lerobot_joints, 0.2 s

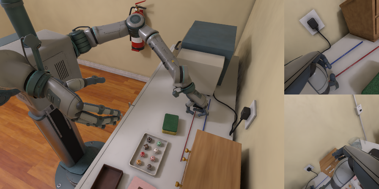R joints 160 68 51 131 -87 -55 153, 513 -101 370, 45 81 -37, 82 -54 -20, 93, tips 15 -10 122, 21 103 119, 4 105 123, -13 105 119, -28 102 98. L joints 109 47 51 82 -90 -42 64, 685 266 23, 4 -9 -100, -99 -11 -3, 3, tips 17 -32 104, 18 -64 105, 6 -37 87, -8 -31 78, -18 -32 70. Torso joints 780. Camera 742 -321 662, -38 63 -68, 86 51 -1
{"right_j1.pos": 160.1, "right_j2.pos": 68.2, "right_j3.pos": 51.4, "right_j4.pos": 130.9, "right_j5.pos": -87.0, "right_j6.pos": -54.6, "right_j7.pos": 152.7, "right_grip.pos": 100, "right_thumb_x.pos": 14.8, "right_thumb_y.pos": -9.7, "right_thumb_z.pos": 122.0, "right_index_x.pos": 21.3, "right_index_y.pos": 103.4, "right_index_z.pos": 119.1, "right_middle_x.pos": 3.9, "right_middle_y.pos": 105.1, "right_middle_z.pos": 122.9, "right_ring_x.pos": -12.5, "right_ring_y.pos": 105.4, "right_ring_z.pos": 119.5, "right_little_x.pos": -28.3, "right_little_y.pos": 101.5, "right_little_z.pos": 98.4, "left_j1.pos": 109.1, "left_j2.pos": 47.3, "left_j3.pos": 51.3, "left_j4.pos": 81.9, "left_j5.pos": -90.2, "left_j6.pos": -41.8, "left_j7.pos": 63.8, "left_grip.pos": 4, "left_thumb_x.pos": 17.4, "left_thumb_y.pos": -31.7, "left_thumb_z.pos": 103.5, "left_index_x.pos": 18.4, "left_index_y.pos": -63.7, "left_index_z.pos": 104.6, "left_middle_x.pos": 6.2, "left_middle_y.pos": -36.6, "left_middle_z.pos": 87.0, "left_ring_x.pos": -8.4, "left_ring_y.pos": -30.9, "left_ring_z.pos": 78.2, "left_little_x.pos": -18.1, "left_little_y.pos": -32.0, "left_little_z.pos": 70.4, "t1.pos": 780.0}

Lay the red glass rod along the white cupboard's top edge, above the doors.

{"right_j1.pos": 160.1, "right_j2.pos": 68.2, "right_j3.pos": 51.4, "right_j4.pos": 130.9, "right_j5.pos": -87.0, "right_j6.pos": -54.7, "right_j7.pos": 152.7, "right_grip.pos": 100, "right_thumb_x.pos": 14.8, "right_thumb_y.pos": -9.7, "right_thumb_z.pos": 122.0, "right_index_x.pos": 21.3, "right_index_y.pos": 103.4, "right_index_z.pos": 119.1, "right_middle_x.pos": 3.9, "right_middle_y.pos": 105.1, "right_middle_z.pos": 122.9, "right_ring_x.pos": -12.6, "right_ring_y.pos": 105.3, "right_ring_z.pos": 119.5, "right_little_x.pos": -28.3, "right_little_y.pos": 101.5, "right_little_z.pos": 98.4, "left_j1.pos": 107.2, "left_j2.pos": 46.3, "left_j3.pos": 50.4, "left_j4.pos": 80.9, "left_j5.pos": -92.6, "left_j6.pos": -39.1, "left_j7.pos": 65.0, "left_grip.pos": 4, "left_thumb_x.pos": 17.4, "left_thumb_y.pos": -31.1, "left_thumb_z.pos": 102.8, "left_index_x.pos": 18.3, "left_index_y.pos": -63.6, "left_index_z.pos": 104.2, "left_middle_x.pos": 6.2, "left_middle_y.pos": -36.7, "left_middle_z.pos": 87.1, "left_ring_x.pos": -8.7, "left_ring_y.pos": -31.2, "left_ring_z.pos": 77.1, "left_little_x.pos": -17.5, "left_little_y.pos": -32.2, "left_little_z.pos": 70.6, "t1.pos": 780.0}
